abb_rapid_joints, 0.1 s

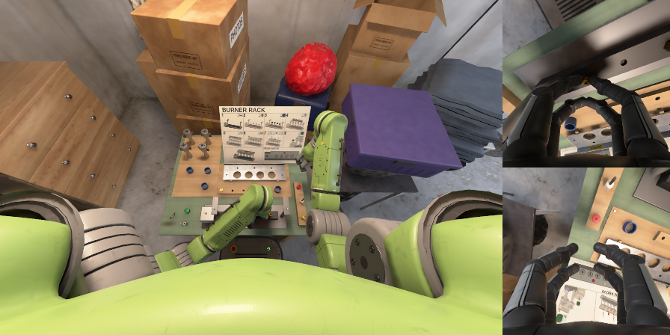R joints 7 -22 68 68 118 151 0, 455 -247 154, 0 0 -100, -35 94 0, 22, tips 19 -19 146, 18 19 147, -18 19 147, -18 -19 146. L joints -52 -17 16 111 129 132 68, 278 -35 53, 9 -4 -99, 43 91 0, 8, tips 18 11 146, 18 -13 146, -18 -5 143, -18 5 143. Torso joints 783. Base. Head 0 62. Camera 97 -1 805, 47 0 -88, 0 -100 0
T_ROB_R: MoveAbsJ [7.5,-21.9,68.0,67.5,117.5,150.7,-0.1], vmax, fine, tool0;
T_ROB_R: g_MoveTo 21.6;
T_ROB_R: Set_thumb [18.7,-18.8,146.2];
T_ROB_R: Set_index [18.4,18.8,146.7];
T_ROB_R: Set_middle [-18.4,19.3,146.7];
T_ROB_R: Set_ring [-18.4,-19.2,146.3];
T_ROB_L: MoveAbsJ [-51.8,-17.5,16.2,111.1,129.1,132.0,67.5], vmax, fine, tool0;
T_ROB_L: g_MoveTo 8.1;
T_ROB_L: Set_thumb [18.3,11.3,146.5];
T_ROB_L: Set_index [18.4,-12.7,146.4];
T_ROB_L: Set_middle [-18.4,-5.4,143.0];
T_ROB_L: Set_ring [-18.4,5.4,143.0];
Set_torso [783.3];
Set_base [0.0,0.0,0.0];
Set_head [-0.1,62.0];

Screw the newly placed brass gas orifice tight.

T_ROB_R: g_MoveTo 21.8;
T_ROB_R: Set_thumb [18.7,-18.0,145.9];
T_ROB_R: Set_index [18.4,19.1,146.8];
T_ROB_R: Set_middle [-18.4,19.8,146.4];
T_ROB_R: Set_ring [-18.4,-19.1,146.3];
T_ROB_L: MoveAbsJ [-51.3,-19.1,18.6,110.0,133.1,129.9,40.6], vmax, fine, tool0;
T_ROB_L: g_MoveTo 0.0;
T_ROB_L: Set_thumb [18.3,-3.8,139.4];
T_ROB_L: Set_index [18.4,9.3,136.4];
T_ROB_L: Set_middle [-18.4,6.6,138.0];
T_ROB_L: Set_ring [-18.4,-6.6,138.0];
Set_base [0.0,-0.1,0.0];
